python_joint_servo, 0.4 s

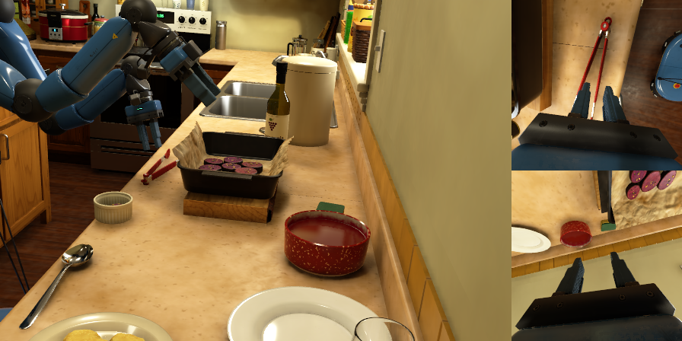R joints 2 59 78 5 -93 2, 808 -225 1227, 70 5 -71, 0 100 7, 50. L joints -7 24 108 10 -112 99, 585 115 992, 30 -20 -93, -95 3 -31, 26. Torso joints 672. Camera 1005 -1408 1478, -7 94 -33, 99 10 7
right.servo_j([0.038, 1.024, 1.367, 0.081, -1.619, 0.026])
right.gripper.move(0.050)
left.servo_j([-0.126, 0.410, 1.883, 0.177, -1.954, 1.729])
left.gripper.move(0.026)
torso.move(0.672)

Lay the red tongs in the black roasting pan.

left.servo_j([-0.119, 0.415, 1.856, 0.194, -1.964, 1.745])
